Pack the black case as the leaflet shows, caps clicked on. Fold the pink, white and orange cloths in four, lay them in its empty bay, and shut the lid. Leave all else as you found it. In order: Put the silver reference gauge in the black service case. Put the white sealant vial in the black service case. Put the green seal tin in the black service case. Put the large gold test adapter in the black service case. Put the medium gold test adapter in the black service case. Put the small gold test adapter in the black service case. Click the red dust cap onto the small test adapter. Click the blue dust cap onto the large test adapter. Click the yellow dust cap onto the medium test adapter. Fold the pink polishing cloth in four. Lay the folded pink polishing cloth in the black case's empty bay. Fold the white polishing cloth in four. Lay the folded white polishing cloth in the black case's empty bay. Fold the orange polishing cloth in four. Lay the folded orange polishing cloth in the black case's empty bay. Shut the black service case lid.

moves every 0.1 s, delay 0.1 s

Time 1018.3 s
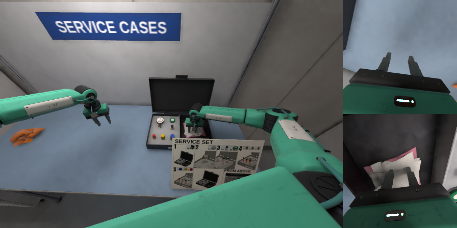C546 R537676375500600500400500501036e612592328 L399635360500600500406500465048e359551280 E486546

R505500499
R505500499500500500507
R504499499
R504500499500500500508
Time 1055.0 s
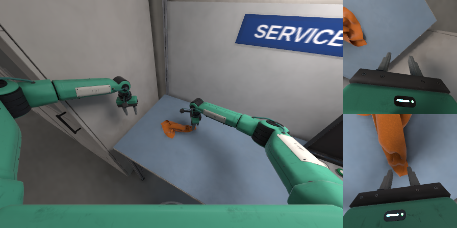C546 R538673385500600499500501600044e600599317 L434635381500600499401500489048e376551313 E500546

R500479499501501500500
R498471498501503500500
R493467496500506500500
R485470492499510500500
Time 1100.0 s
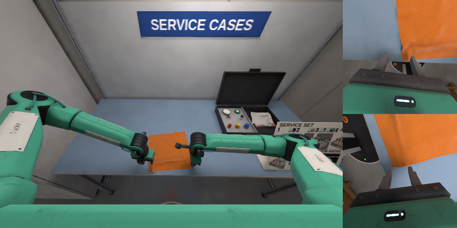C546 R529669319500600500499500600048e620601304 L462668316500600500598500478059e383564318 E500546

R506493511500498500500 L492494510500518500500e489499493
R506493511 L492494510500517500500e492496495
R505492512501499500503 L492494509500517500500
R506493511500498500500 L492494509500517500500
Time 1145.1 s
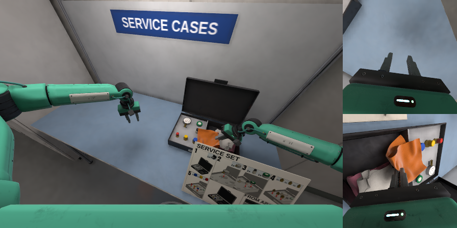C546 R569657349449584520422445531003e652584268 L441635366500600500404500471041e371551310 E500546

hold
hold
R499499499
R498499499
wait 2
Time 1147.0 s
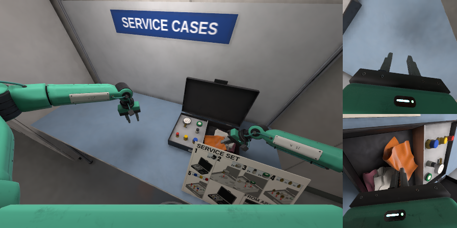C546 R580664345449584520422445530003e655582261 L441635366500600500404500471041e371551310 E500546

R509510494
R508510495
R506510497
R504510498
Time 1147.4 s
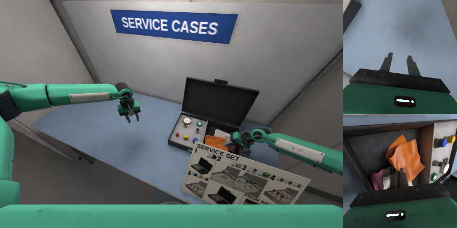C546 R584669343449584520422445531003e655583260 L441635366500600500404500471041e371551310 E500546

R502507498
R500504498e499500504
hold
R500499500501500500500
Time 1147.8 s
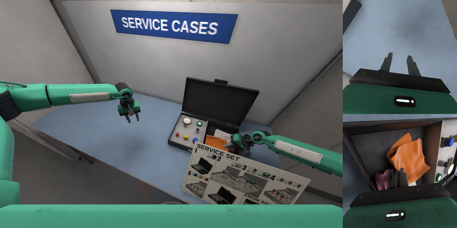C546 R585672343449584520422445531003e655583260 L441635366500600500404500471041e371551310 E500546

hold
hold
R498497499
R497494500
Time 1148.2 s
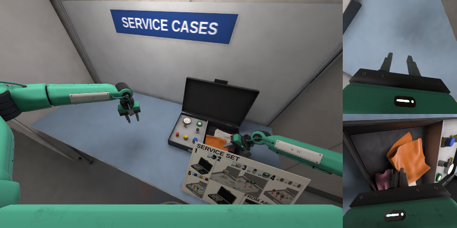C546 R585672343449584520422445530003e655582261 L441635366500600500404500471041e371551310 E500546

R496489501500500501500
R495484501500500502500
R494480502501500502500
R493479502501500502500
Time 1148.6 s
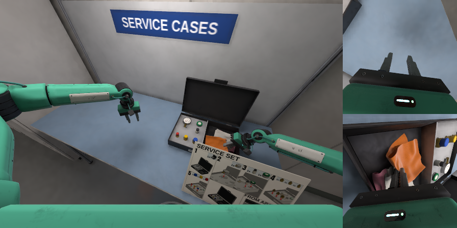C546 R584668344448583520423444530003e655581260 L441635366500600500404500471041e371551310 E500546

R491478503
R490479503501500502500
R489480504
R488480504
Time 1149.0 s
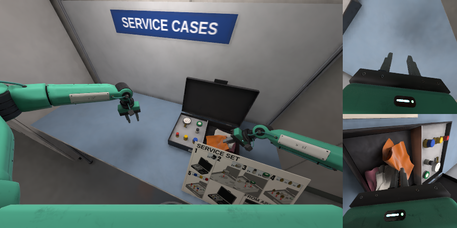C546 R580659345446581521424442530003e656579260 L441635366500600500404500471041e371551310 E500546

R488481505
R487481505
R487481505
R488482504
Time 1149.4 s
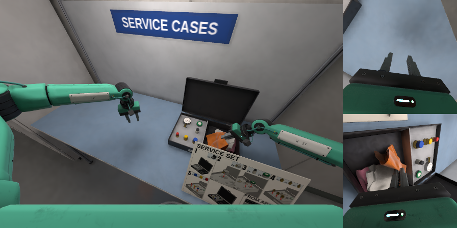C546 R574650348446581521424441529003e655579263 L441635366500600500404500471041e371551310 E500546

R489483504
R490486503
R492489503500500500500
R495493501
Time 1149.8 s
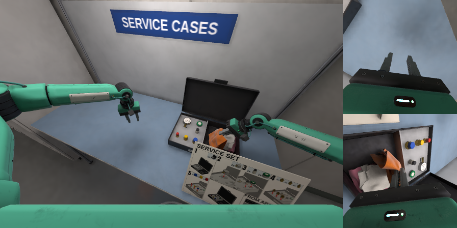C546 R571644350446581521424441529003e655579265 L441635366500600500404500471041e371551310 E500546

hold
hold
hold
hold
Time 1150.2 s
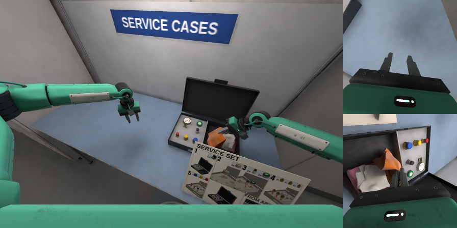C546 R569643350446581521424442529003e654579265 L441635366500600500404500471041e371551310 E500546

hold
hold
hold
hold
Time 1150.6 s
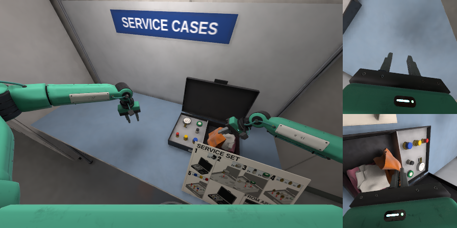C546 R569643350446581521424442529003e654579265 L441635366500600500404500471041e371551310 E500546

hold
hold
hold
hold
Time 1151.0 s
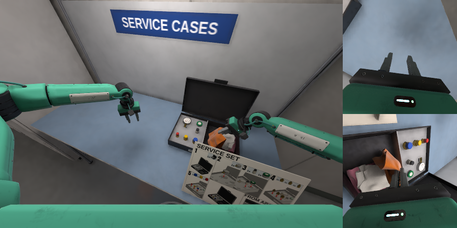C546 R569643350446581521424442529003e654579265 L441635366500600500404500471041e371551310 E500546

hold
hold
hold
hold
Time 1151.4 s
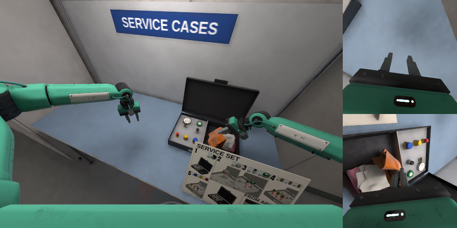C546 R569643350446581521424442529003e654579265 L441635366500600500404500471041e371551310 E500546

hold
hold
hold
hold
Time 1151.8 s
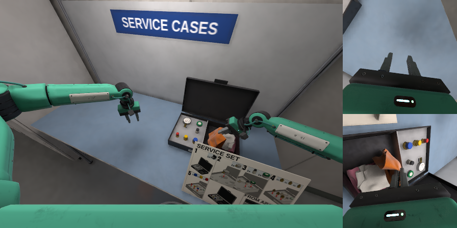C546 R569643350446581521424442529003e654579265 L441635366500600500404500471041e371551310 E500546

hold
hold
hold
hold
R497496500500500499500
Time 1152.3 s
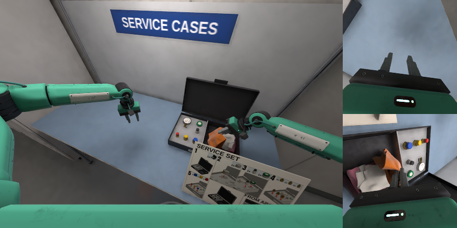C546 R569643350446581521424442529003e654579265 L441635366500600500404500471041e371551310 E500546

R495493501499501497500
R492488503497501494500
R489484504496501491500
R486480506496502489500
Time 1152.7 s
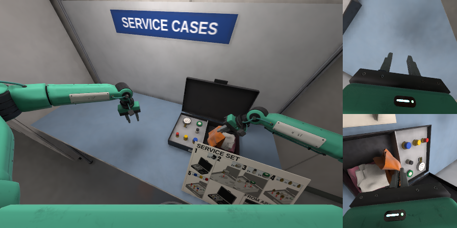C546 R566638352453586518420450533003e652579271 L441635366500600500404500471041e371551310 E500546

R484478507495502487500e485497535
R482479507495502487500
R481482507495503487500
R477485508495503490500
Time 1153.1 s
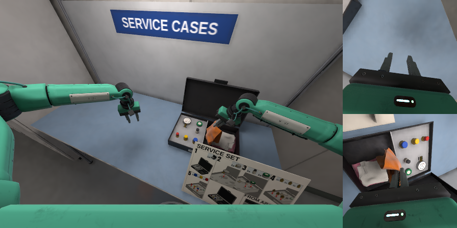C546 R560631355469594514414466538003e647578282 L441635366500600500404500471041e371551310 E500546

R474487510496503492500
R472490510497504493500
R471493510497504493500
R470495510497504493500
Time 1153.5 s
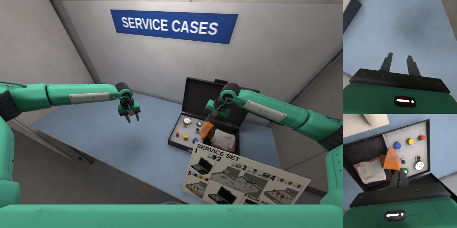C546 R547626360483598509413481545003e633578302 L441635366500600500404500471041e371551310 E500546

R470495511497504494500
R470498511497503495500
R470500510498502495500
R471503510499501496500
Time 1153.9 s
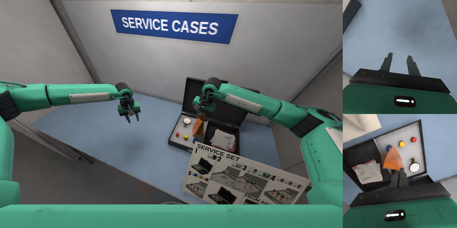C546 R534625365492600505414490550003e618578314 L441636366500600500404500471041e372551310 E500546

R472505510499500497500
R474506509499500498500
R478506508
R485504505500500499500
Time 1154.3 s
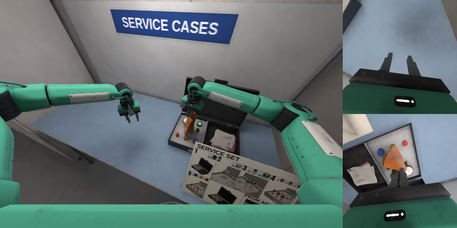C546 R523628369495600503414494550003e609579320 L441636366500600500404500471041e372551310 E500546

R491502502
R496500500
hold
hold
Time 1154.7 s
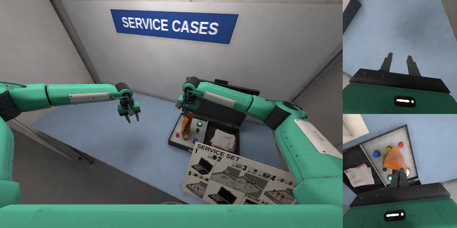C546 R520629370496600503413495550003e603579323 L441635366500600500404500471041e372551310 E500546

hold
hold
R502499499
hold
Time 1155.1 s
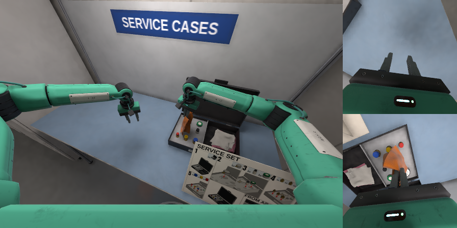C546 R520629370496600503413495550003e604579323 L441635366500600500404500471041e372551310 E500546

R502499499
hold
hold
hold
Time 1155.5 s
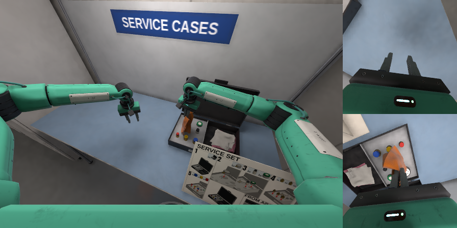C546 R520629370496600503413495550003e604579323 L441635366500600500404500471041e372551310 E500546

hold
hold
hold
hold
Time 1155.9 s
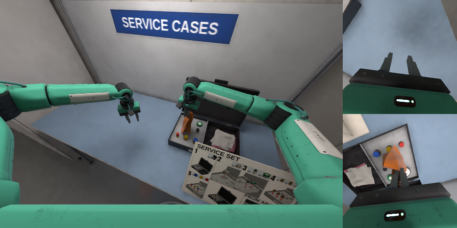C546 R520629370496600503413495550003e604579323 L441635366500600500404500471041e372551310 E500546

hold
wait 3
R502501498500501500500
R503504497500503500500
R505507496500506501500
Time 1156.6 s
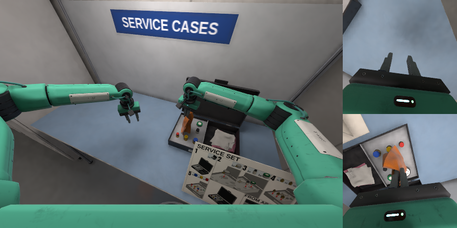C546 R521629370496600503414495550003e604579323 L441636366500600500404500471041e372551310 E500546

R508510496501508501500
R510512495501509501500
R512514494501511502500
R513515494501511502500
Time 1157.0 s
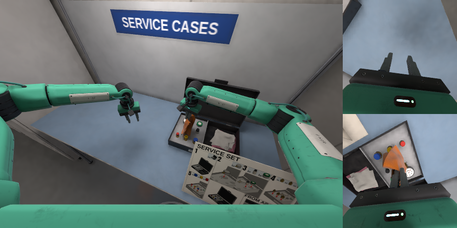C546 R524635369494600504421493561003e609583319 L441635366500600500404500471041e372551310 E500546

R513513494502509502500
R513513493502505502500
R514512493
R515511493501501501500
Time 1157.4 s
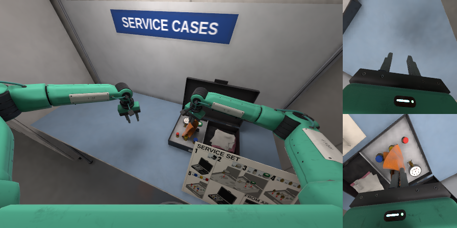C546 R530641366492599508429489569003e615586314 L441635366500600500404500471041e372551310 E500546

R516510493
R516510493501500501500
R516510492501500502500
R516509492501499502500
